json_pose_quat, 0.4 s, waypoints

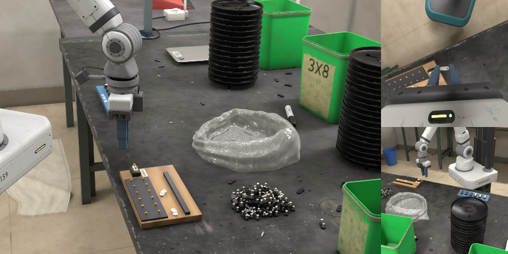R 446 26 833, 0 -1 -100, -29 96 -1, 23. Camera 919 -1003 1385, -27 87 -42, 95 31 3
{"arm": {"position": [0.446, 0.026, 0.833], "rotation": [0.002, 0.148, -0.989, 0.003], "gripper": 0.023}}

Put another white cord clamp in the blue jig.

{"arm": {"position": [0.378, 0.156, 0.852], "rotation": [0.002, -0.040, -0.999, 0.002], "gripper": 0.000}}
